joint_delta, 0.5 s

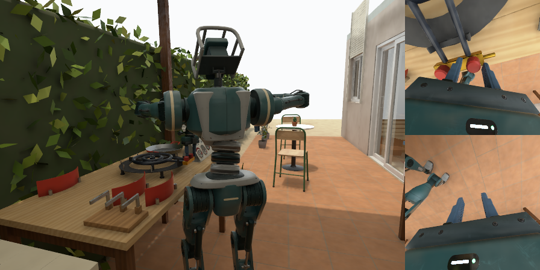R joints 102 69 -98 102 -85 93 -20, 440 -366 237, -1 0 -100, 79 -61 -1, 40. L joints 91 27 -108 102 -93 73 105, 426 86 103, -1 1 -100, 50 -86 -1, 46. Torso joints 432. Base. Camera -1064 281 471, 97 -18 -16, -19 -98 -3

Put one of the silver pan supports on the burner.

R450359504469491452631500 L563603530558551556493497 B500500500
